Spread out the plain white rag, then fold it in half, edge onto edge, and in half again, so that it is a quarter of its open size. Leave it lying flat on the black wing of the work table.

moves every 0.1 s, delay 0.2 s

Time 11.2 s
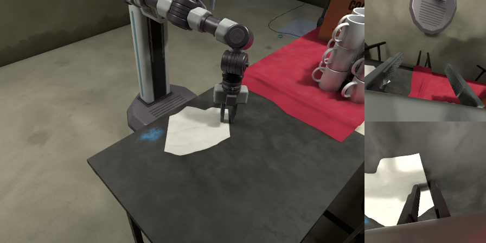C542 R541667428499599484600500492026e502586484 L522610541500600500575500566104e570526579

R499503502500500499493
hold
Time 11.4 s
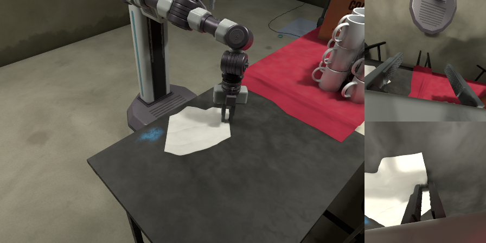C542 R541668428499599484600500492013e502587484 L522609541500600500575500566104e570526579

R498502502500500500495
hold
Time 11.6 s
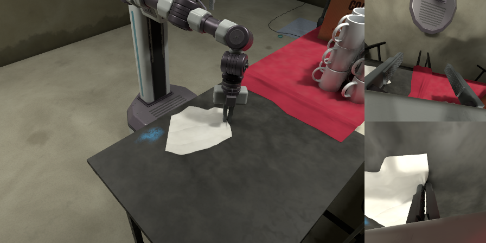C542 R541668428499599484600500492003e502587484 L522610541500600500575500566104e570526579

R499502502
hold
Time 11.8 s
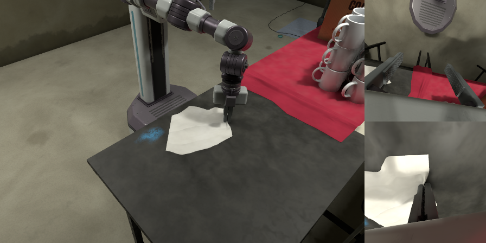C542 R541668428499599484600500492002e502587484 L522610541500600500575500566104e570526579

hold
R494488502
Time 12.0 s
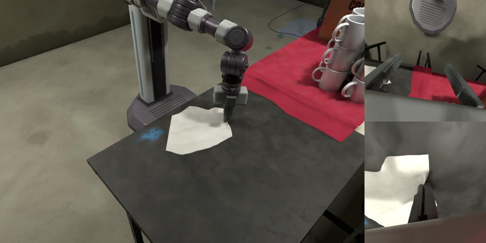C542 R541668428499599484600500492002e503588484 L522610541500600500575500566104e570526579

R489473503500499499500
R482464503500499496500e451467470
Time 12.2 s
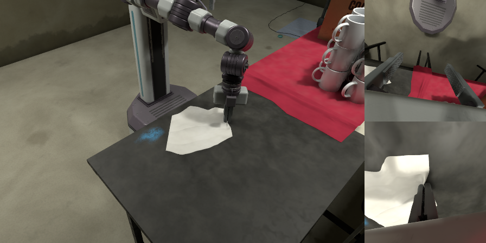C542 R541668428499599484600500492002e503588484 L522610541500600500575500566104e570526579

R476463504499500493500e437468468
R468469505500500490500e425475471
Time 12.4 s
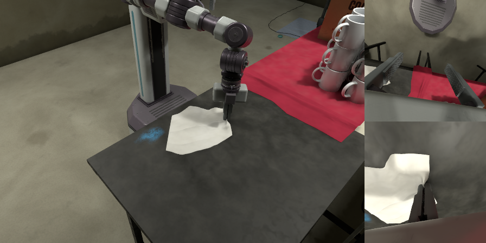C542 R540664428499599484600500493002e498583481 L523610540500600500575500566104e570526579

R463475505500500487500
R458485505500500484500e410508479
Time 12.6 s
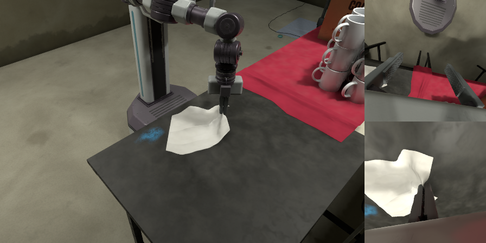C542 R535656428504598483600495493002e484576473 L522610541500600500575500566104e570526579

R456494505500500482500e406525487
R455505504500500481500e408533497
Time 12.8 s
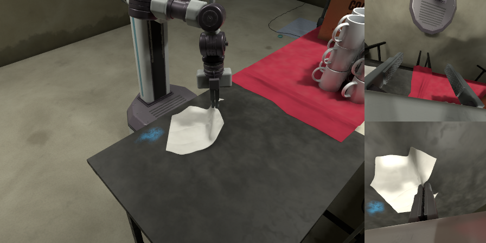C542 R528651429513598482599486493002e466572468 L522610541500600500575500566104e570526579

R458514504500499480500e413534508
R465522504499499480500
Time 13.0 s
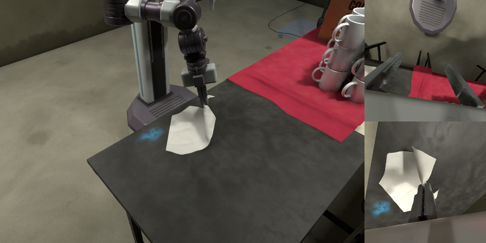C542 R518649430525595482596473493002e446577465 L522609541500600500575500566104e570526579

R471527504499500481500
R480527503499500483500
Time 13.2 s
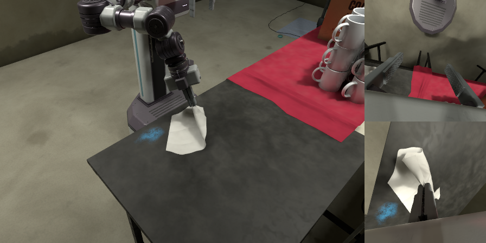C542 R510652430538591481592460494002e427583466 L522610540500600500575500566104e570526579

R486526502499500484500
R493517502500499489500
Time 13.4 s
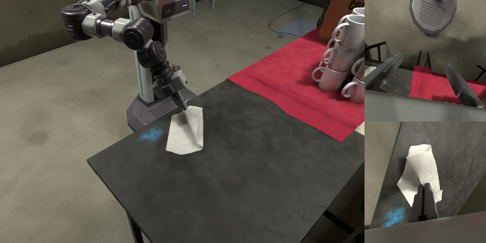C542 R503657431550584480585448494002e413589471 L522609541500600500575500566104e570526579

R497507502500499495500
hold
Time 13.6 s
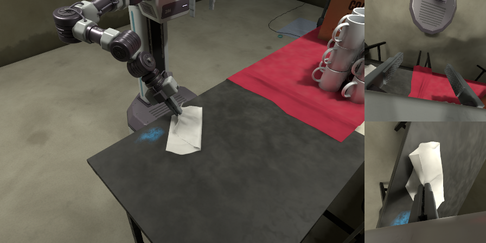C542 R500662431559578479579439495002e405593474 L522609541500600500575500566104e570526579

hold
hold
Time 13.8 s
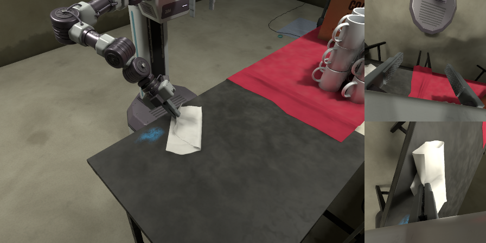C542 R499664431563575480576435495002e403594476 L522609540500600500575500566104e570526579

R500500501
hold
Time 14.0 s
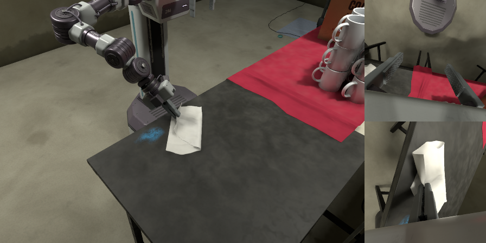C542 R499664431563575480576435495002e402594476 L522610541500600500575500566104e570526579

R500499502
hold
R500499502
hold
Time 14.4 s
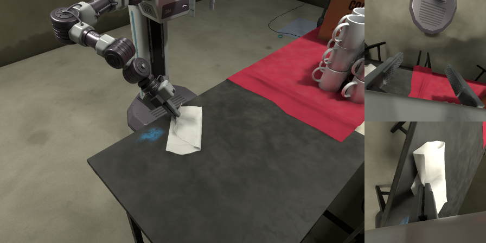C542 R499665431563575480576436495002e403594476 L522610541500600500575500566104e570526579

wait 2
R500496501500500500512
R499493502500500500515
R490493502
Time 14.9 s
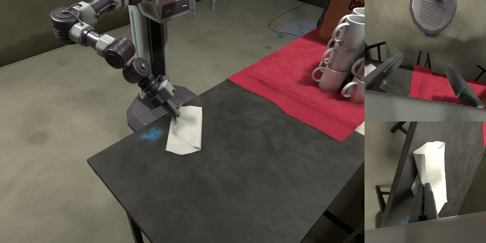C542 R499665431563575480576436495002e402594476 L522610541500600500575500566104e570526579

R481494502499500500518
R481493502498495502500
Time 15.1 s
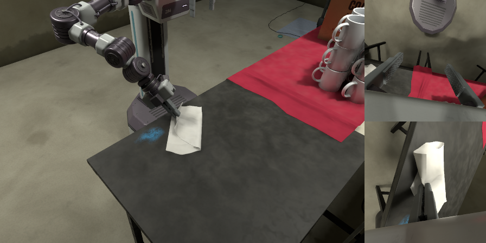C542 R499664431562576480576436495002e402594476 L522610540500600500575500566104e570526579

R489491502497489505520
R497490500497485507500
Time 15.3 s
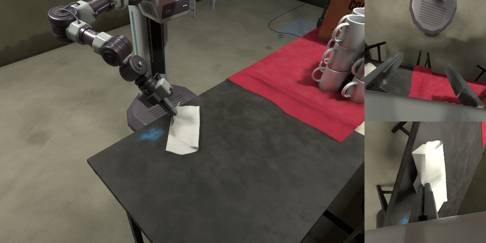C542 R496663432562576480576436495002e399593478 L522610541500600500575500566104e570526579

R501491499496483508510
R502491499496482508500
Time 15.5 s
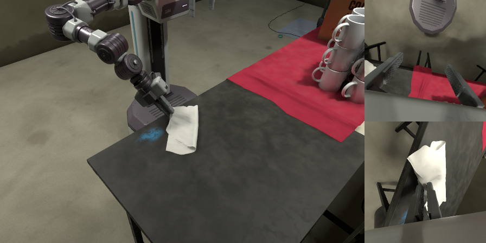C542 R493661432561577483578438502014e398593478 L522609541500600500575500566104e570526579

R502492499496482508500
R503492498495482508500
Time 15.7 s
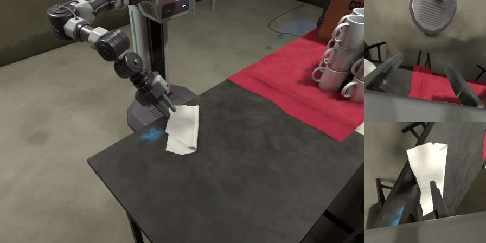C542 R493659431559580488581443514024e402592476 L522610541500600500575500566104e570526579

R504494498495483509503
R504496497495483509500e529487488
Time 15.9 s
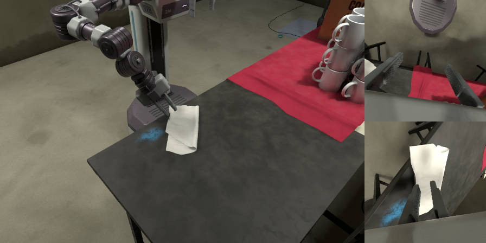C542 R493658431555583493581448526024e406590474 L522610540500600500575500566104e570526579

R505498496495483509500
R505500496496482508500
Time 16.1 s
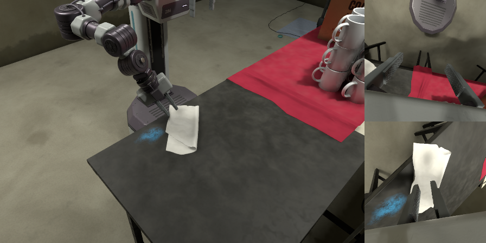C542 R494657430551586497580454538027e411589471 L522610541500600500575500566104e570526579

R505502496496482508500
R505502495495482509500
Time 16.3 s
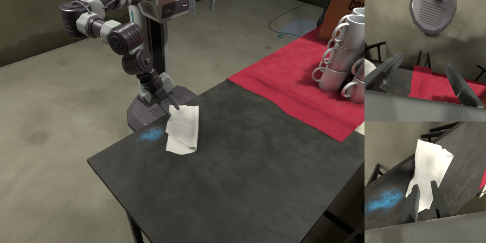C542 R495656429546589500577460550027e417586469 L522610541500600500575500566104e570526579

R506502495495483509503
R506502496495483508500e537487495
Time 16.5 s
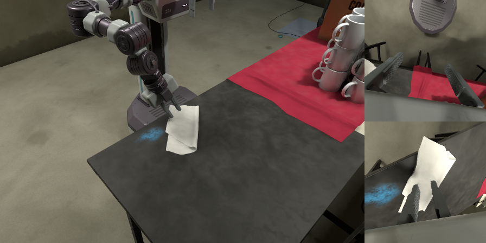C542 R496657428540591504572466561027e424584467 L522610541500600500575500566104e570526579

R505502495495483508504e538485497
R505502494495482508500e540484499
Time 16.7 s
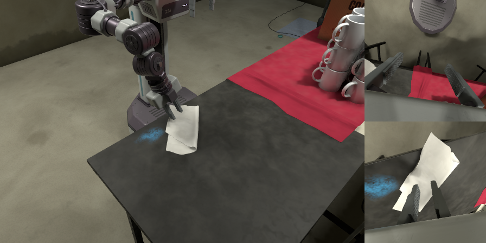C542 R497658427534594505565473571028e431582466 L522610540500600500575500566104e570526579

R505502494495482509500e541487501
R506501494495483508500
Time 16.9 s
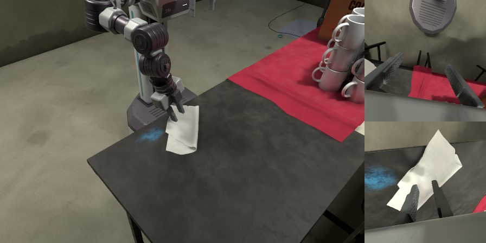C542 R498658425528596506557478579032e438579465 L522609541500600500575500566104e570525579

R506501495495483508500
R505502495495483508500
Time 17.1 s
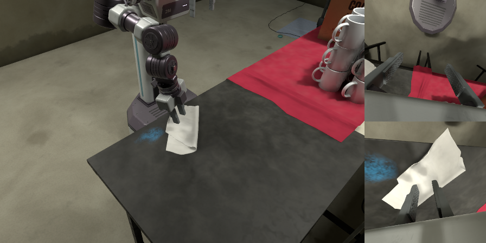C542 R499659424521598506547484587032e446576465 L522610541500600500575500566104e570526579

R506502495495482509503
R506502495495482509500
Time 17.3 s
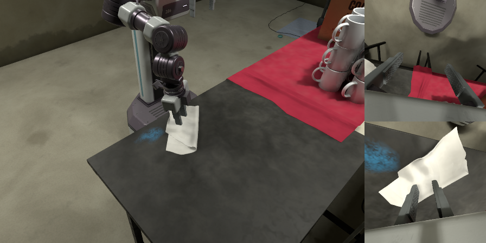C542 R501659422515599505537490592032e453574466 L522610541500600500575500566104e570526579

R505501495496484508500
R503501498497490505500
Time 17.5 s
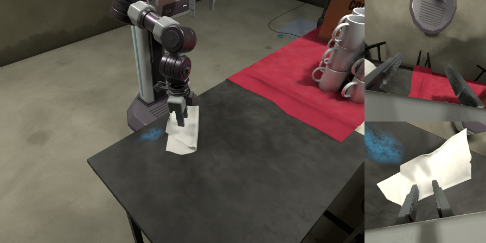C542 R502660421508600503525495597032e461574467 L522609540500600500575500566104e570526579

R501500500
hold
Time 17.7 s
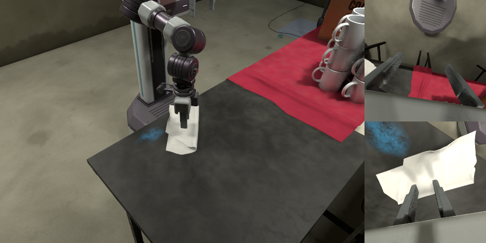C542 R503661419502600501513499599035e468574468 L522610541500600500575500566104e570526579

R499498502500500500500
hold
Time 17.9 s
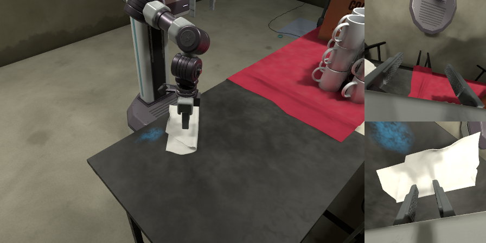C542 R504661419500600500509500600035e469574468 L522610541500600500575500566104e570526579

R500499502
hold
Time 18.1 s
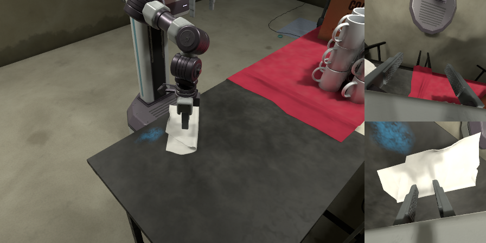C542 R503661419500600500509500600035e470574469 L522610541500600500575500566104e570526579

hold
hold
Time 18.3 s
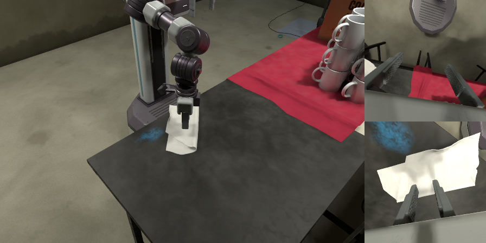C542 R503661419500600500509500600035e470574469 L522610541500600500575500566104e570526579

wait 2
R499498503
hold
R499498503
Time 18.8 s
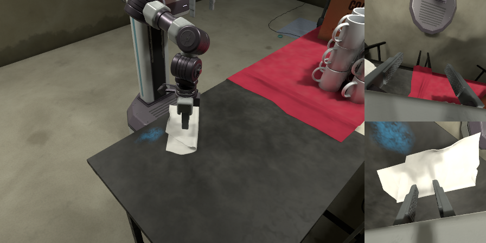C542 R503661419500600500509500600035e470574469 L522610541500600500575500566104e570526579

hold
hold
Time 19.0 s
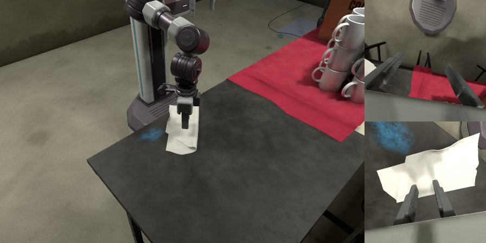C542 R503661419500600500509500600035e469574468 L522610541500600500575500566104e570526579

R496506504
R494513507
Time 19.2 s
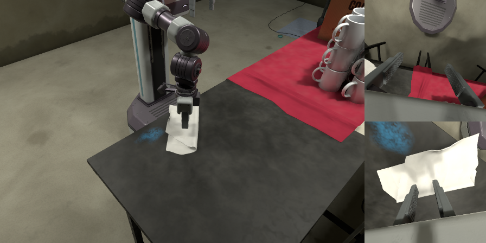C542 R503660419500600500509500600035e469574468 L522610541500600500575500566104e570526579

R493515507
R496510504
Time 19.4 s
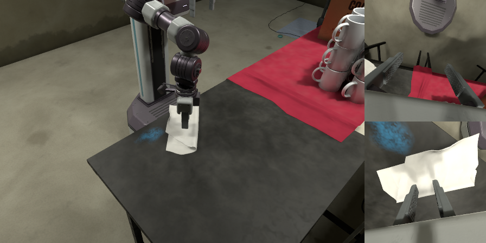C542 R503661419500600500509500600035e468574468 L522610541500600500575500566104e570526579

R499507503
R500506502500500500489
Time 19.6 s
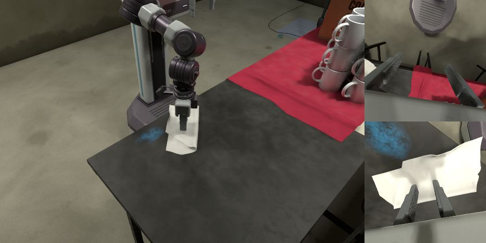C542 R501665421500600500509500600035e465576467 L522610541500600500575500566104e570526579

R500504502
R499503502500500500490
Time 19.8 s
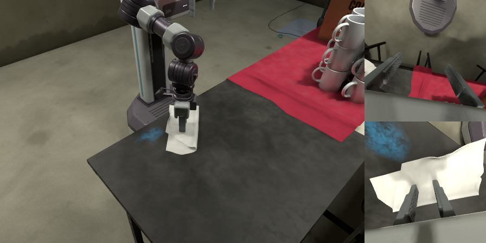C542 R501667421500600500509500600035e465577467 L522610540500600500575500566104e570526579

R499504501500500500490
R499503501500500500490
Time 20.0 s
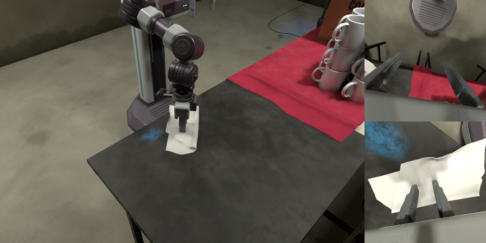C542 R501667421500600500509500600030e465577467 L522609541500600500575500566104e570526579

R499504501500500500490
R500504502500500500491
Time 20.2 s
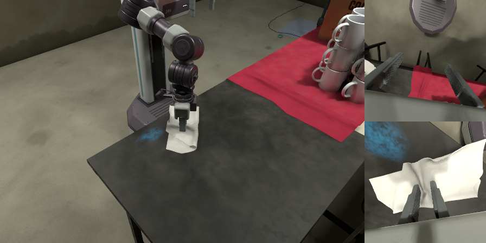C542 R501668421500600500509500600023e465577467 L522609541500600500575500566104e570526579

R500504502500500500493
R500503502500500500495
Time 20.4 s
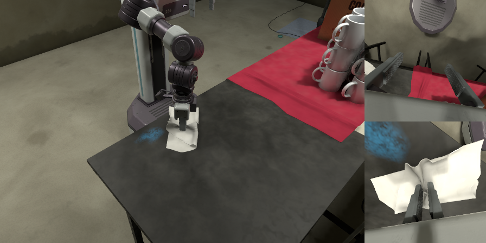C542 R501668421500600500509500600013e465578467 L522610541500600500575500566104e570526579

hold
hold
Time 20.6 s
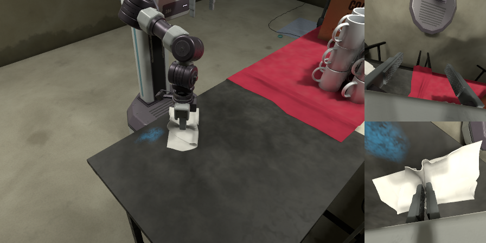C542 R501668421500600500509500600005e465578467 L522610541500600500575500566104e570526579

hold
R499484501497499500500
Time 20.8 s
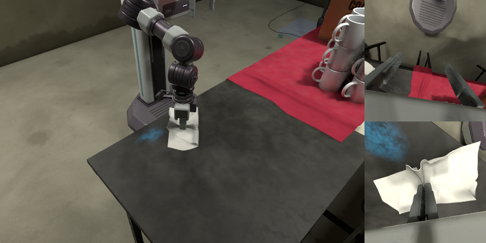C542 R501669421501600500509500600004e465578467 L522610541500600500575500566104e570526579

R500465501495497500490
R500452501494497499500e487467504
